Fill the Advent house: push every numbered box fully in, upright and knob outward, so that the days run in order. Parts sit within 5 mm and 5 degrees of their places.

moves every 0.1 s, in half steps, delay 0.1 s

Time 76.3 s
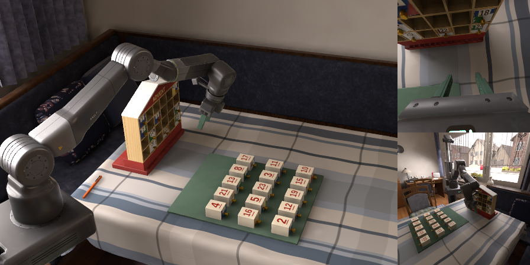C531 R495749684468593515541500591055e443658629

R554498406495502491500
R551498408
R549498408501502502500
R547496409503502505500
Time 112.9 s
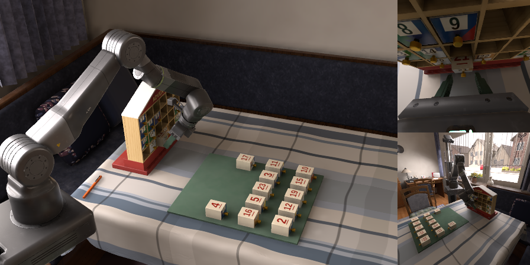C531 R461760674447581523540500591053e438646625

R499502498500500500496
hold
R499500498500500500496
hold
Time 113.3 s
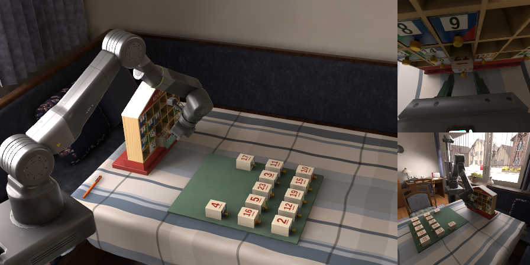C531 R461760674447581523540500591046e438646625

R499500498500500500496
hold
R498502501500500500496
hold
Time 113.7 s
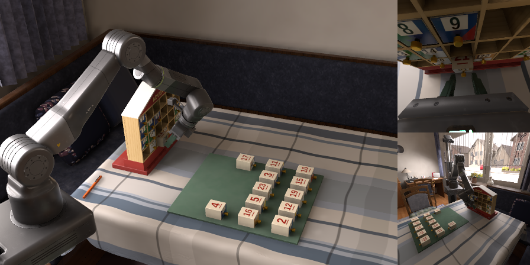C531 R461760674447581523540500592038e438646625

R497502499500500500496
R499500498
R499500498500500500496
hold
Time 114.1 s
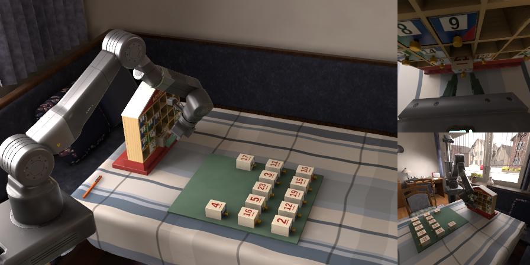C531 R461761674447581523540500592030e438646625

R499502498500500500496
hold
hold
R496500500
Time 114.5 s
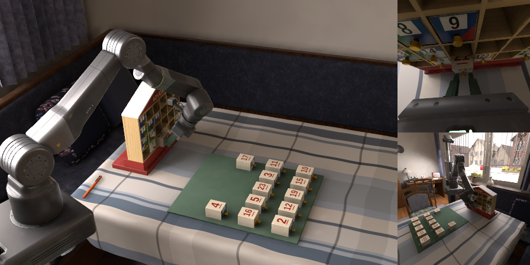C531 R461761674447581523540500592022e438646625

R487500505
R476500510
R470500511
R468500512
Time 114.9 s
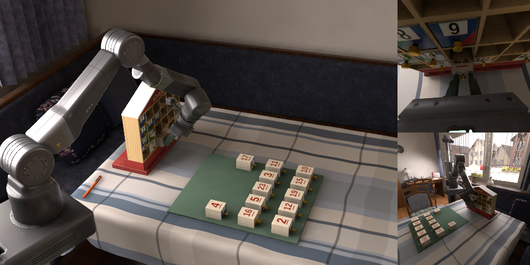C531 R459760675447581523540500591022e437645626

R473500510
R480502506
R488500504
hold
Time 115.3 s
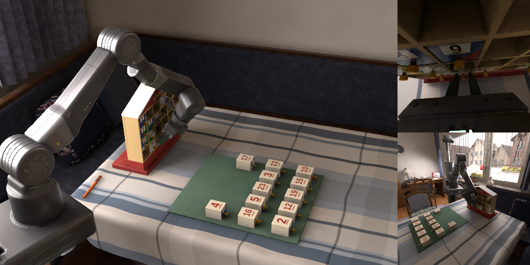C531 R454760677447581523540500591022e434644627

hold
R497502499
R501502497500500500533
R518502491
R541500478
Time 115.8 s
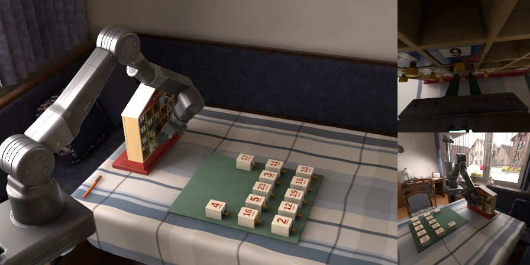C531 R454760677447581523540501592022e434644627

R560496455
R568490432
R566484415
R560480407502498499500
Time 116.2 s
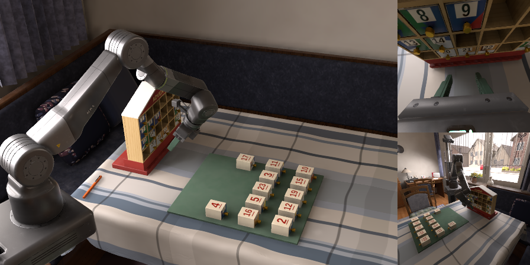C531 R467759666447581523540500591055e441645622

R551478405
R548478402
R545478401
R545478401
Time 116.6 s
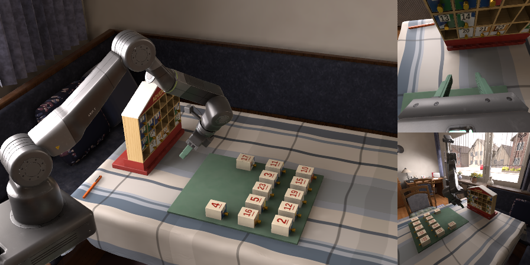C531 R479754645447581524540499592055e448641609

R545480401
R542484401
R541486399
R541488399
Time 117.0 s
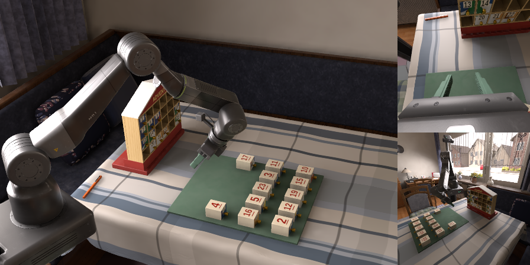C531 R489750623447581524540499592055e453639597

R541494399
R541502399
R540512400500498500500
R536520406
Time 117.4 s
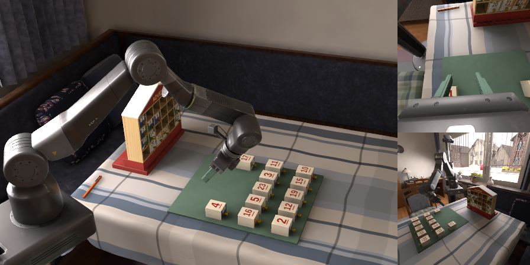C531 R498748604447581524540499592055e459640584

R529534426
R519544447
R511542469
R503536485
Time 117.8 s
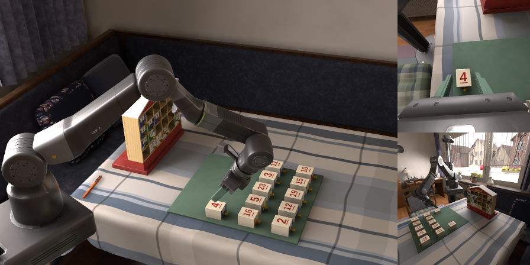C531 R505756586446581523539499592055e465647576

R500526496
R497516499
hold
hold
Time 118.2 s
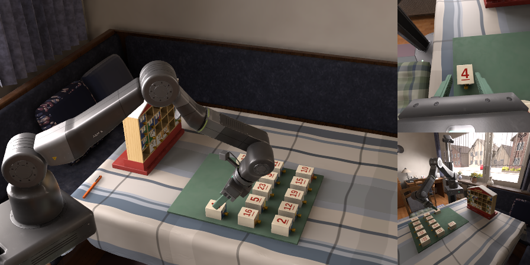C531 R505761585446581523539499592055e468651575

hold
R498502501
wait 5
R496500502
hold
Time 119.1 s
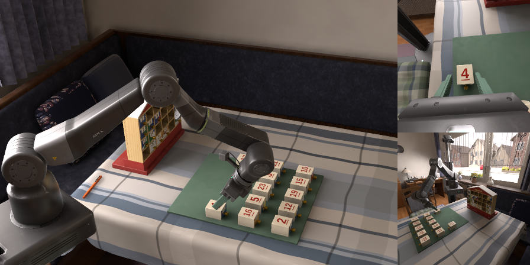C531 R505761585446581523539499592055e468652575

hold
hold
R501516502497500499500
R502532504497502499500
R501546502
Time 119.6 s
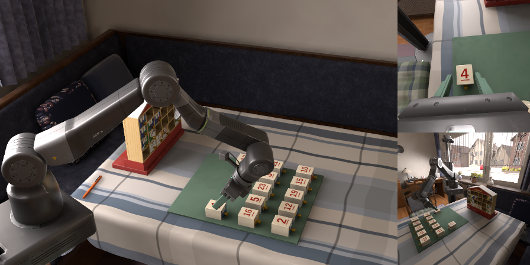C531 R505762585447581523539500592055e468652575

R500548500
R498540501
R498526501
R496514500
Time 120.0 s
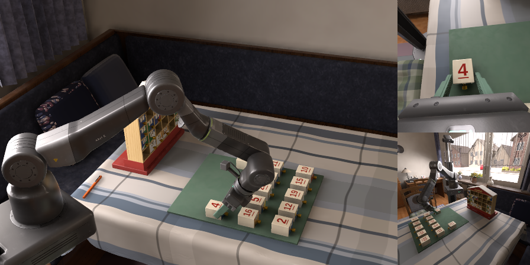C531 R506771586447581523540501592055e471659576

hold
hold
R500500500500500500496
hold
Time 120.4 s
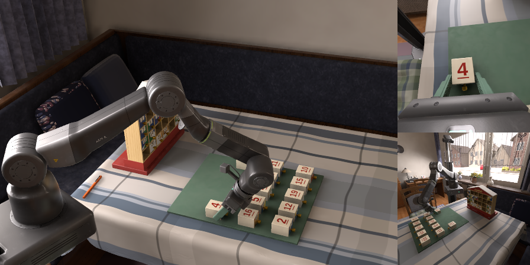C531 R506773586447582523540500592055e471660576

hold
hold
R496500500500500500496
hold
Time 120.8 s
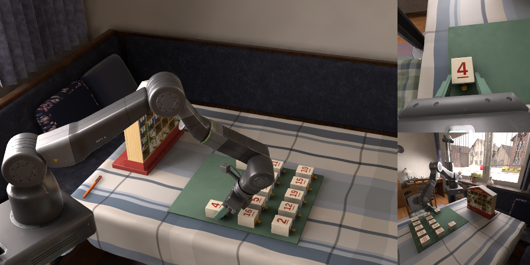C531 R506774586447581523540501592048e471661576

R498500501500500500496
hold
R497502499500500500496
hold
R497500499
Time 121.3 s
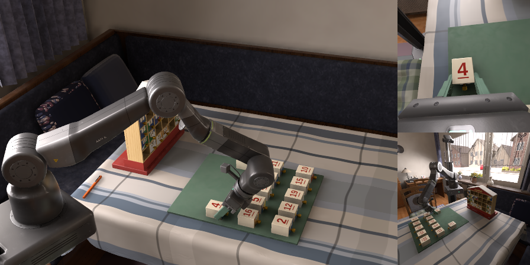C531 R506774586446581523540501592045e471661576

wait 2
R497480499
R498458501
R497442504
R495438512
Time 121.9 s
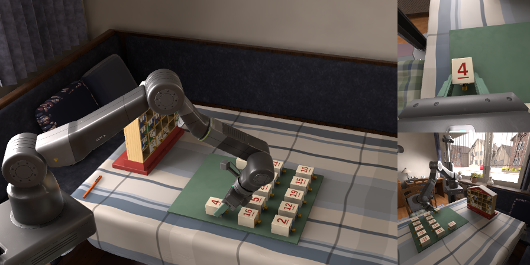C531 R506771586446581523540501592045e470657576

R489436535
R484440560
R480446578
R477454589
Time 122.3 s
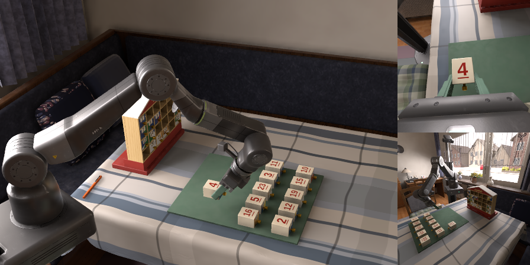C531 R504757591447581523540501592045e465647579

R475460595
R474464595
R475466597
R475468597502500499500
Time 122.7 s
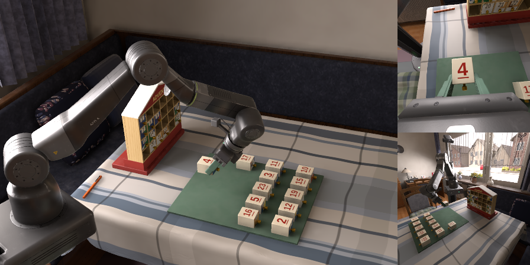C531 R500747611446581522540501592045e458641589

R475470597
R475472597
R474474600
R473474598
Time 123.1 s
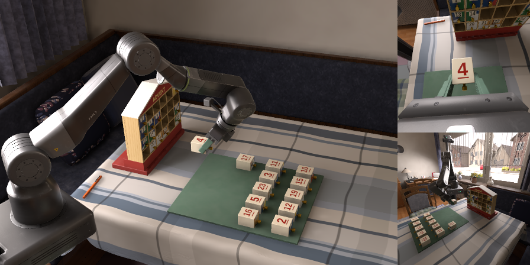C531 R494739635447582523539500592045e452639600

R473472598
R472472596
R470474597
R466474595
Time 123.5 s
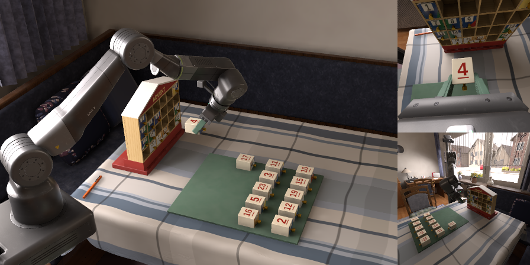C531 R489733656447582522539500592045e446639609

R459476590
R455478581
R453484566
R454490549
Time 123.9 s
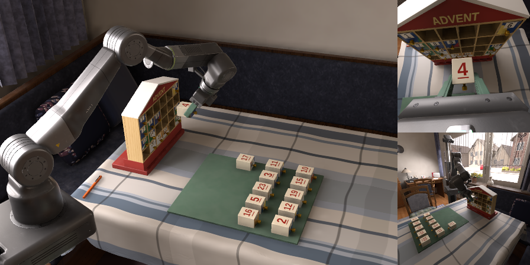C531 R481728676447582522539500592045e440640618

R460496530
R470498516
R479500507
R487500505
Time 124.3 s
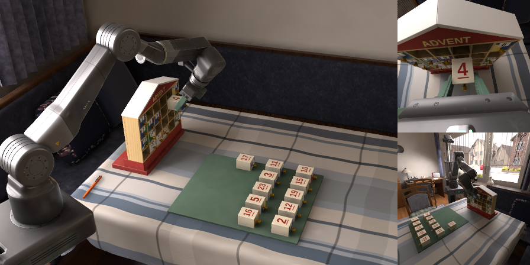C531 R472727684447582523540500592045e435638621

R494500501
hold
hold
hold
hold
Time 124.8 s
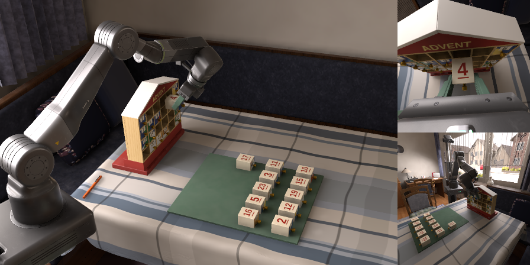C531 R471726685447582523540500592045e434637622

hold
hold
R499502498
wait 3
R487500500
R473500505
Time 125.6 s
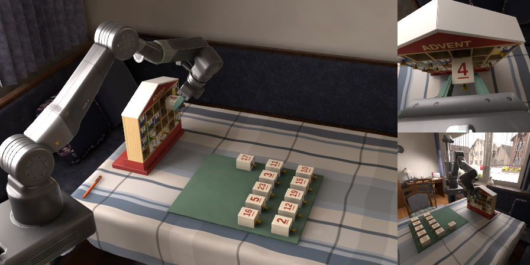C531 R471727685447582523540500592045e434637622

R471498509
R477500508
R488500504
R496500500
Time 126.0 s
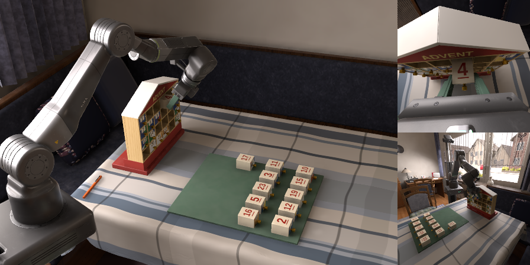C531 R465727687447582523540500592045e431635622

hold
hold
R486500503
R475500509
R472500511
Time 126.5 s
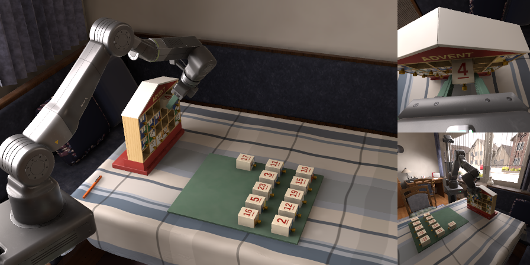C531 R465726687447582523540500592045e431635622

R475502509500500500510
R484502504500500500508
hold
R497500499
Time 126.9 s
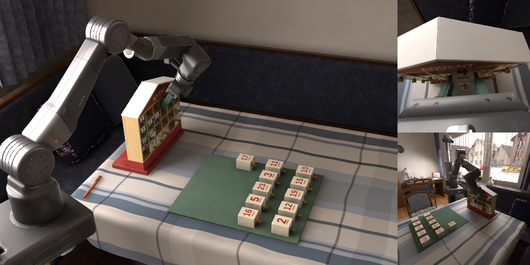C531 R460726689447582523540500592045e428633623

hold
hold
R501502497
R514502493
R528502485
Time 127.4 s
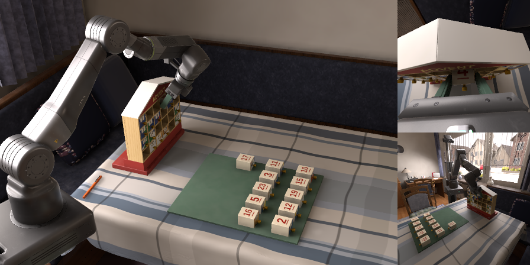C531 R460726689447582523540500592053e428633623

R530502484
R523502488
R512500493
hold
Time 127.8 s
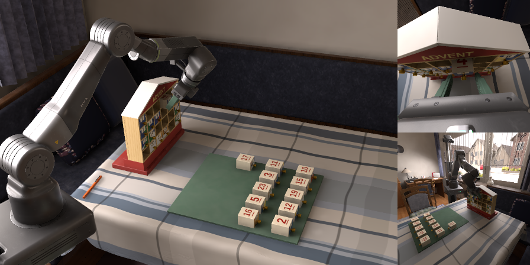C531 R466727686447582523540500592053e431635622

hold
R499502498502500499496
hold
hold
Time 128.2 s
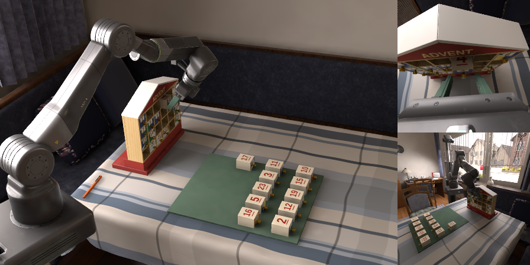C531 R467727686447582523540500592053e432636622

R497500499500500500496
hold
R497500499500500500496
hold
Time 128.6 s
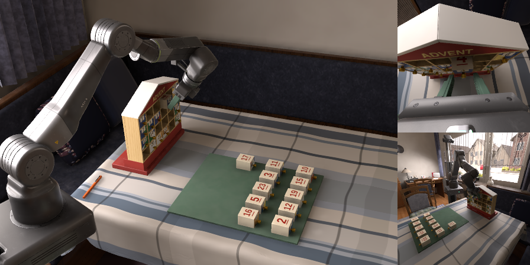C531 R467727686447582523540500592046e432635622

R499500498500500500496
hold
R499502498500500500496
hold
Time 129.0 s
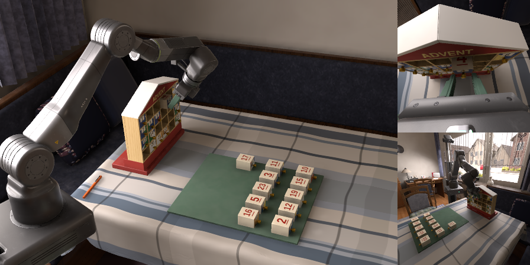C531 R467727686447582523540500592038e432635622

R499500498500500500496
hold
R499500498500500500496
hold
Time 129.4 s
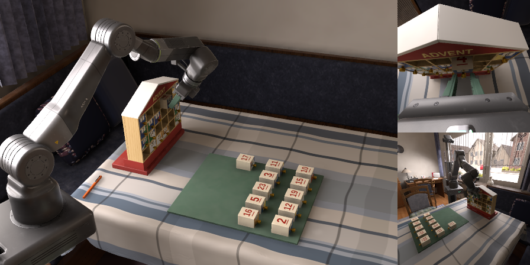C531 R467727686447582523540500592030e432636622

R497502499500500500496
hold
hold
R497500499
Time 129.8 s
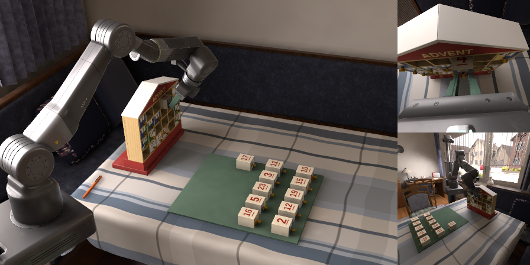C531 R467727686447582523540500592022e432636622

R486500503
R475500509
R470500511
R468502512
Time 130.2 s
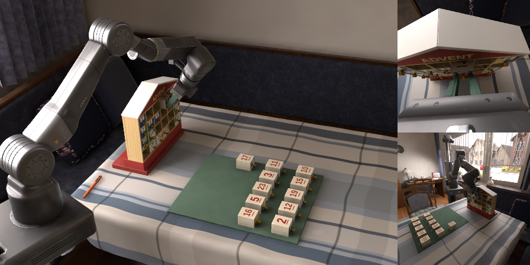C531 R464726687447582523540500592022e430635623

R472502511
R479502507
hold
hold
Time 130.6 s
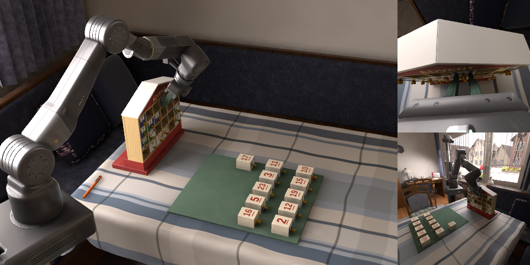C531 R459727689447582523540500592022e428633623

R497500499
hold
R499500498500500500533
R518500491
R538502478
R558506456
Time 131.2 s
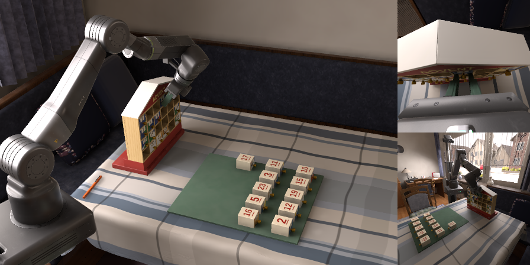C531 R460726689447582523540500592022e428633623

R567508438
R567512421
R562514413
R557514406
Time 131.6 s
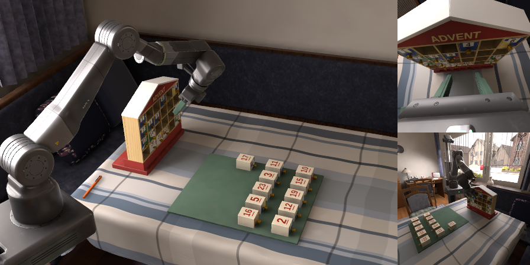C531 R474728677447582523540500592055e436636618

R552516407
R551516408500498500500
R551516408
R550518406
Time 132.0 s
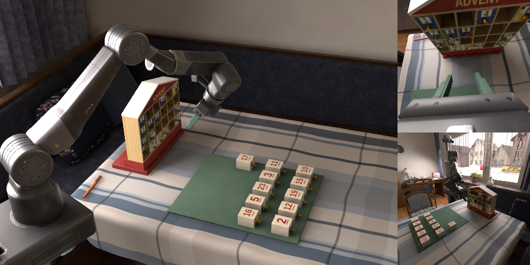C531 R486731656447581523539500592055e444637609

R549518404
R549518404
R550516406
R548518407500498500500
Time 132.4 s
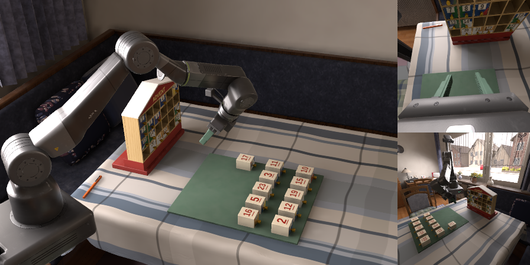C531 R496734638446581523539500592055e452639599

R548520407
R548520407
R545520406
R545520406
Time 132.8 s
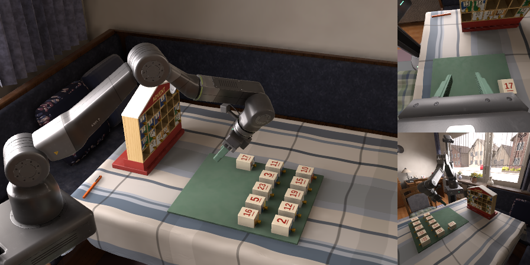C531 R509739615446581523538500592055e460645589

R548522407499498498500
R546526408
R545530410
R543536414
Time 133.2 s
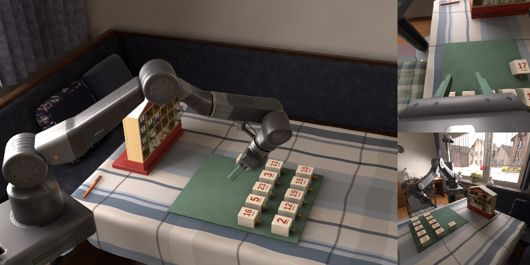C531 R520744594446581522538500593055e468654579

R539544420
R530548437
R520550457
R510544476
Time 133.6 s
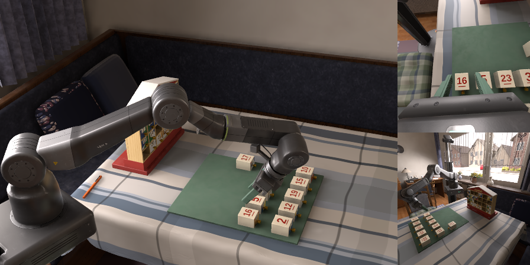C531 R529753577446581522538500593055e475668570

R503536489
R500524496
R497514499
R498506501
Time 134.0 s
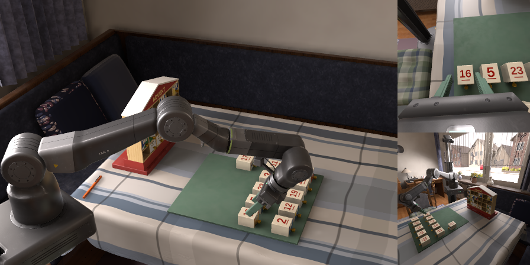C531 R531761574446581522537500593055e477676568

hold
hold
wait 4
R496498502
hold
